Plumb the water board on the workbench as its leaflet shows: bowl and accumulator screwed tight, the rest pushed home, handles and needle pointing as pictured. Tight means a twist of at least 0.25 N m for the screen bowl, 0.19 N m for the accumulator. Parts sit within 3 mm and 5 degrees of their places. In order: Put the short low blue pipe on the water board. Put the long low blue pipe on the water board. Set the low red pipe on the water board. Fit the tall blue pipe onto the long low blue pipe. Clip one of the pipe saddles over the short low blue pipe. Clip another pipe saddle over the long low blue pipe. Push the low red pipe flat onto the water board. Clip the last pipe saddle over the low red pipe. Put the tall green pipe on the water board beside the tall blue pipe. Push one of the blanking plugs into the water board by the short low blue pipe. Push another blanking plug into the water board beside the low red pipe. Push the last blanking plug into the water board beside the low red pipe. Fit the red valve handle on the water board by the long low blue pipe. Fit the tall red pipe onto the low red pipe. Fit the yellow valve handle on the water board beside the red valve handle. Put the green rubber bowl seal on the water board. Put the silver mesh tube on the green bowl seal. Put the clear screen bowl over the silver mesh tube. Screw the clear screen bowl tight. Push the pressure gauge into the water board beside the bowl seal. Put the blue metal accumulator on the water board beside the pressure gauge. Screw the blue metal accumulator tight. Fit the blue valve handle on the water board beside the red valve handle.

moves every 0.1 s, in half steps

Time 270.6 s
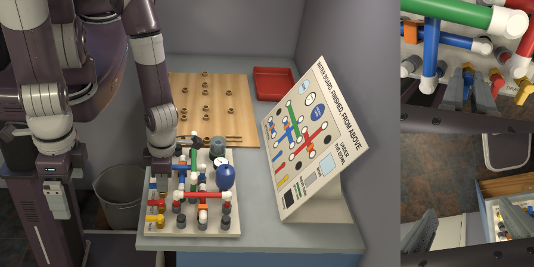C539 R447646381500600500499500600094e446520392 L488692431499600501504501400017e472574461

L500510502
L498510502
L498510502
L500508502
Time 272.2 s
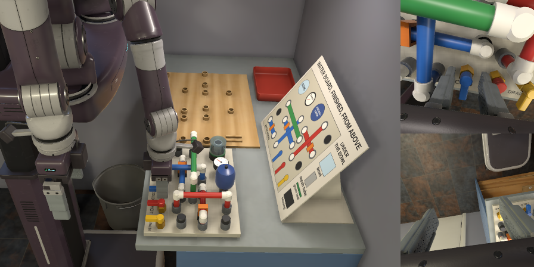C539 R447646381500600500499500600094e446520392 L488694430499600501504501400037e472577461

L500488504
L500468504
L500446508500494500500
L506424518500482500500
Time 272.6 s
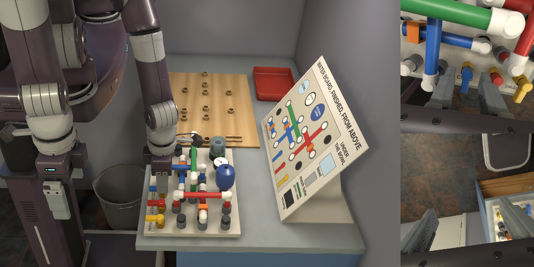C539 R447646381500600500499500600094e446520392 L488688431499600501505501400037e472571462

L516414536500464500500
L525418558502440500500
L533426572502422500500
L535428578502416500500
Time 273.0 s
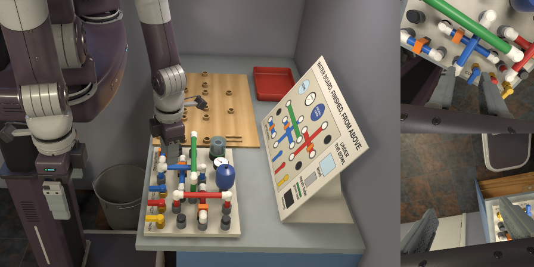C539 R447646381500600500499500600094e446520392 L493671442499600500544500410037e474554472

L537428580502414500500
L537430580502414502500
L535430578502416502500
L533432576504420500500
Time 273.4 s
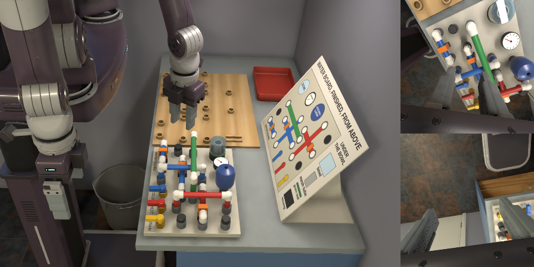C539 R447646381500600500499500600094e446520391 L500658456499600499584500446037e475541486

L531438570504426500500
L525450558502438500500
L518464542502454500500
L510478526502474500500
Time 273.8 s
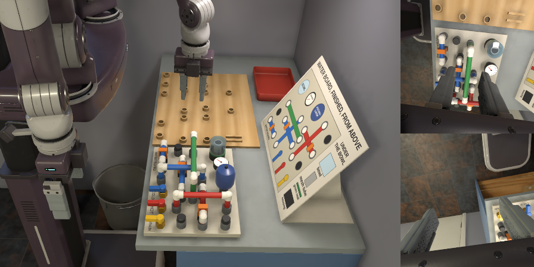C539 R447646381500600500499500600094e446520391 L506645470499600498600501496037e474533496

L506488514502488500500
hold
hold
hold
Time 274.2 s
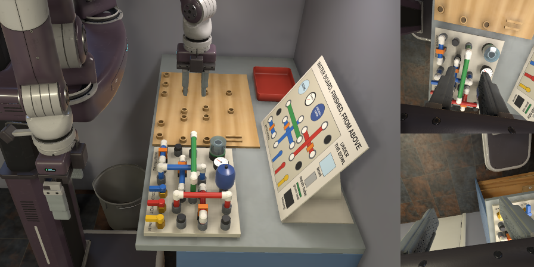C539 R447646381500600500499500600094e446520391 L507644471499600499600501501037e474532497

L500500504500498500500
hold
L498498502500500500500
hold
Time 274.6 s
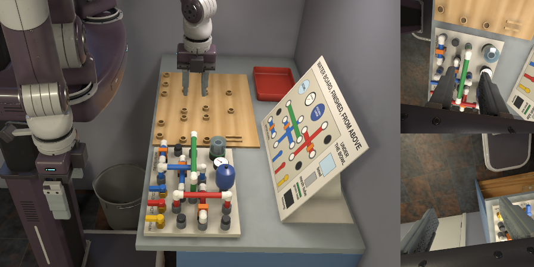C539 R447646381500600500499500600094e446520391 L507644472499600499600501502037e474532497

hold
L500500502
hold
hold
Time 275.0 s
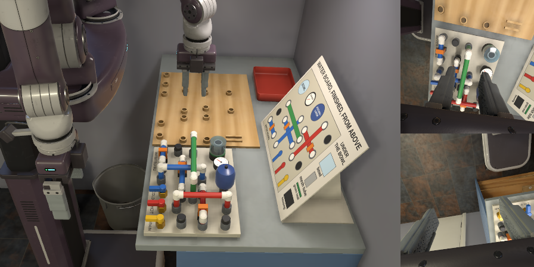C539 R447646381500600500499500600094e446520391 L507644471499600499600501502037e474532497

hold
hold
hold
hold
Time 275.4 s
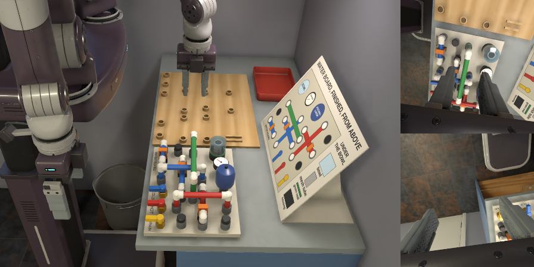C539 R447646381500600500499500600094e446520391 L507644471499600499600501502037e474532497

done
